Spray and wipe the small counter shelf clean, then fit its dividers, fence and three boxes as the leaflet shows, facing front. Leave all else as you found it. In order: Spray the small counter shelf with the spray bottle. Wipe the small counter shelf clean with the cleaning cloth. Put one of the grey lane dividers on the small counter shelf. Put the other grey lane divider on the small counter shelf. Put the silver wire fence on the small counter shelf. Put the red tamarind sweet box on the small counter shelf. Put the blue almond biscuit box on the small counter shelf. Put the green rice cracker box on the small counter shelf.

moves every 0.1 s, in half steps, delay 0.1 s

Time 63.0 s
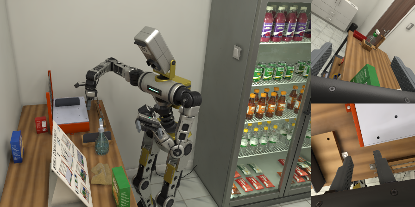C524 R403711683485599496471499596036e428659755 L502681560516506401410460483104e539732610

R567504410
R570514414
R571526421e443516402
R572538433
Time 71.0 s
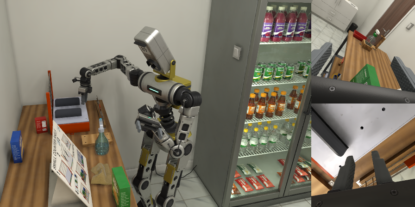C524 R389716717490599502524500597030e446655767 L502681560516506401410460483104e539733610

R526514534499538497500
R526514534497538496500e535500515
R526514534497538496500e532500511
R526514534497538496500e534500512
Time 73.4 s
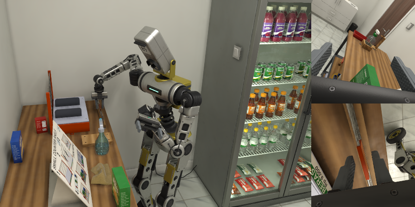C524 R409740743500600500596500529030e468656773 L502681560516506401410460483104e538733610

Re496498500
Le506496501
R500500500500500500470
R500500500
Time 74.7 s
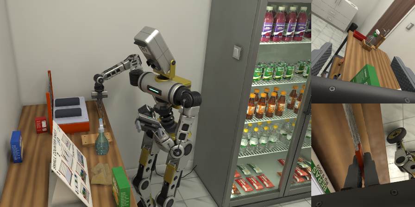C524 R409733743500600500596500528005e470654774 L502681560516506401410460483104e539733610

R442446481
R421454475
R413462474e420512482
R417472474e424518479
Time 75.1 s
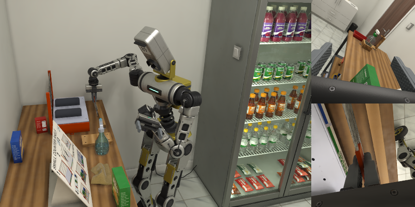C524 R395722739500600500596500528005e456654771 L502681560516506401410460483104e539733610

R429484477
R453508486
R480528495
R496522500
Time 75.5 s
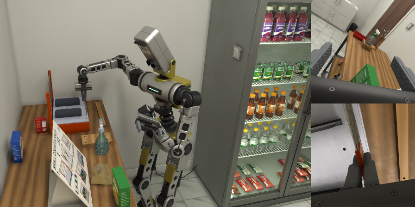C524 R383720735500600500596500528005e447656768 L501681560516506401410460483104e540732610

hold
hold
R500500500
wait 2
R500500500500502500500
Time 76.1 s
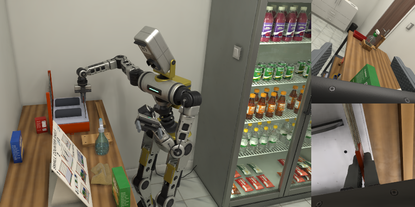C524 R382723735500600500596500528005e446656767 L502681560516506401410460483104e540732610

hold
hold
R502508501
R502518501
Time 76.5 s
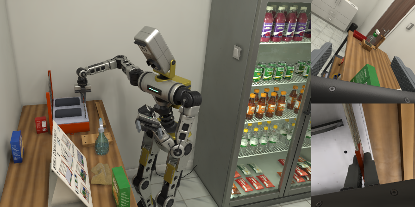C524 R382724735500600500596500528005e446656767 L502681560516506401410460483104e540732610

R502520501
R500520500
R500518500
R500516500
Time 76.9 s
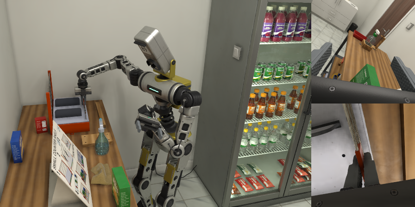C524 R383728735500600500596500528005e445656767 L502681560516506401410460483104e540732610

R500510500
hold
hold
R500504500500500500520
hold
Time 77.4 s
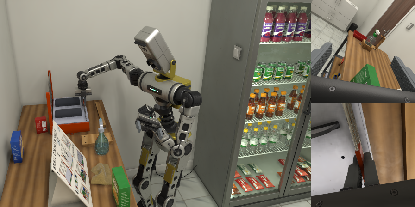C524 R383729735500600500596500528005e445656767 L502681560516506401410460483104e540732610

hold
hold
R500494500
R500474500
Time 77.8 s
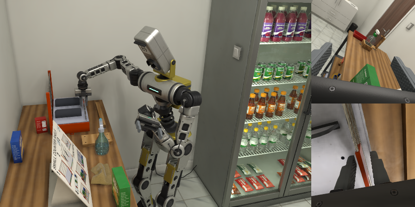C524 R383730735500600500596500528025e445656767 L502681560516506401410460483104e540732610

R502448501500500500540
R503428508502498501540e516504508
R506424520503494504540
R518446546507488508514
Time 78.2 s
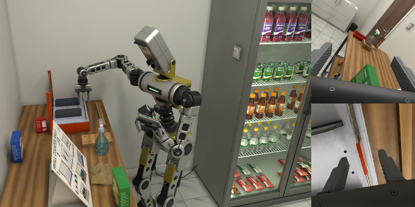C524 R383719736499600501596501528065e447656768 L502681560516506401410460483104e540732610

R529472569512480512500
R536488568515474510500
R539494552516474503500
R539496534514474498500e539494507
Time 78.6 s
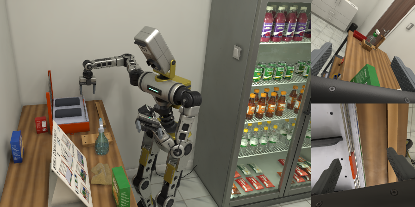C524 R390711749491599509590504544079e462653772 L502681560516506401410460483104e540732610

R537498524513476495500 Le498502499
R531498519512482494500
R523498513509488495500
R511498505505494498500
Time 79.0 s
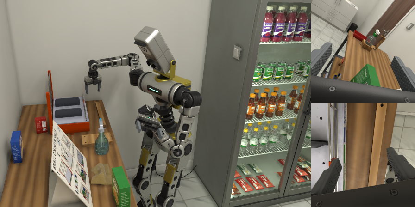C524 R397711755492598517582497558079e468652773 L502681560516506401410460483104e539733610

R504500502
hold
hold
hold
B500500506
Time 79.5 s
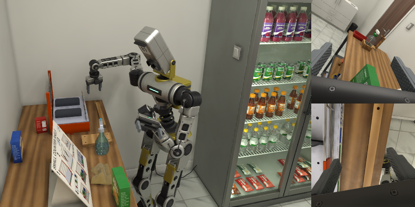C524 R398711755492598518581496559079e468652773 L502681560516506401410460483104e539733610

B500500517
B500500530
R499500497 B500500542
L503500499 B500500552
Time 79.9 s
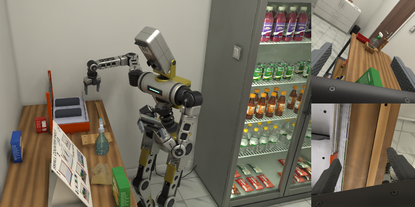C524 R394711749491598518578496563079e463652770 L507681559520506402411460479104e542733611

R499500497500498500500 B500500560
B500500567
R498500499 B500500573
B500500576
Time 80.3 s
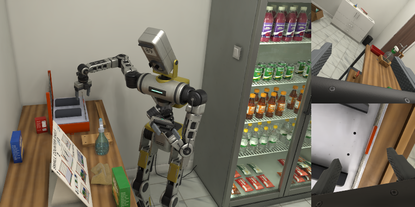C524 R381711724488598516565496576079e446652758 L527681557537506407416460463104e552733615

B500500576
B500500575
B500500572
B500500567
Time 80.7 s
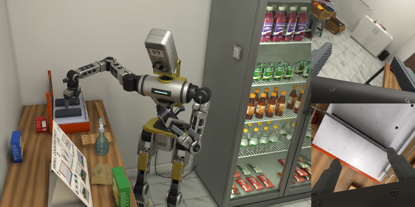C524 R372711685484598512543495590079e423652731 L555681562560506420428460443104e566733625

B500500559
B500500550
B500500540
R501500503 B500500529
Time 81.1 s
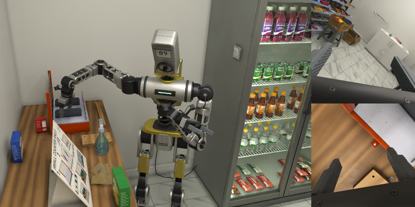C524 R371711658482598510527495596079e415652715 L573681568573506432439460431104e573733632

L498500499 B500500516
R498500504
R499500502
hold
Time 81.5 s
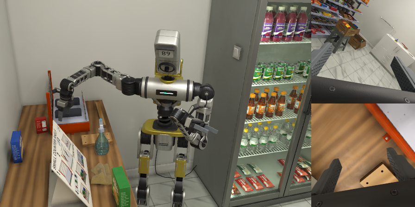C524 R372711652482598509523495597079e414652712 L577681570576506435442460429104e574733633

hold
hold
R496502500506492496500
R491506500514482494500
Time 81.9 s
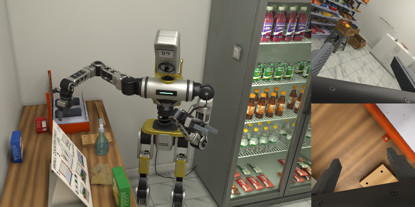C524 R371711653483598510521494598079e413652711 L577681570576506435442460429104e574733633

R489508499520476492500
R487508500523472489500
R483508498523472489500
R477510493522472491500
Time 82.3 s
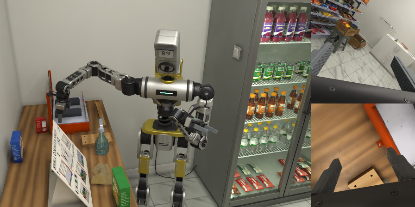C524 R368712653487597523500477597079e408650704 L577681570576506435442460429104e574733633

R455512483522470491500
R432516474523470493500
R414520481524474496500
R400522496523478498500
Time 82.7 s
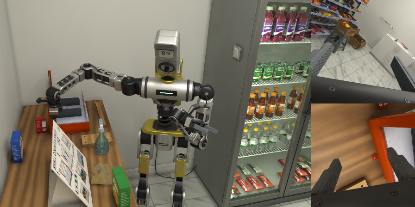C524 R357715649487593535480463591079e401651693 L577681570576506435442460429104e574733633

R397522521521482499500
R401520544521486499500
R409522561522490500500
R419524563525492499500
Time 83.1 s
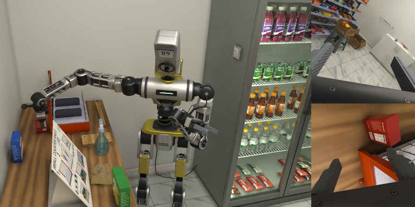C524 R336720655485586548468450580079e396655678 L577681570575506435442460429104e574733633

R440520556522494500500
R463514544518496500500
R481506526
hold
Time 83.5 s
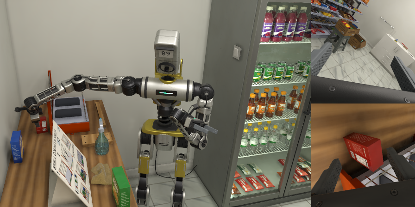C524 R325724666484579560464439571079e394661668 L577681570576506435442460429104e574733633

hold
hold
R496516513
R494532526
R492540531
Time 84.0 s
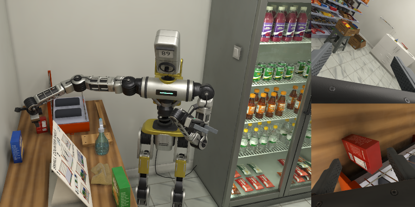C524 R324727668484579560465439571079e394661667 L577681570576506435442460429104e574733633

R492542531
R492542531
R494536526
R501522503495500497500
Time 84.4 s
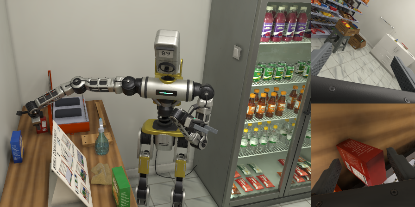C524 R322735674484578560465439571079e394664665 L577681570576506435442460429104e574733633

R510506480489500495482
R517496468486500493500
R517492468484500492500
R512490475486500493500
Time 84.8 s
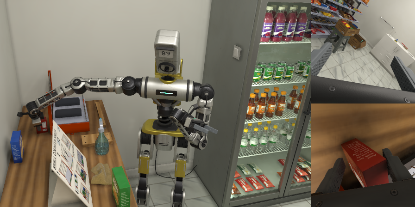C524 R325737671487584553462446575061e394663667 L577681570576506435442460429104e574733633

R510490480487500494500
R505494489491500496500
R502498496
hold
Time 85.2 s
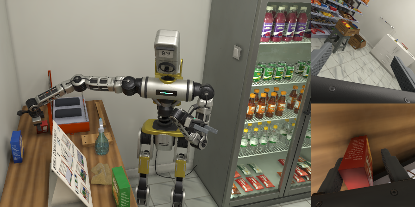C524 R326735667490588546460454579061e394661668 L577681570576506435442460429104e574733633

R500500500500500500468
hold
hold
hold
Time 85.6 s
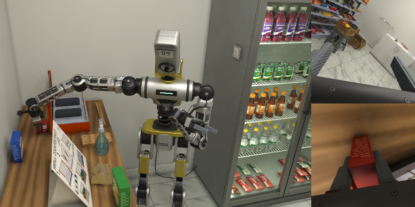C524 R326735667490588546460454579034e394661668 L577681570576506435442460429104e574733633

hold
R500498500500500500495
hold
R500500500
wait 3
R509480477
R518460453
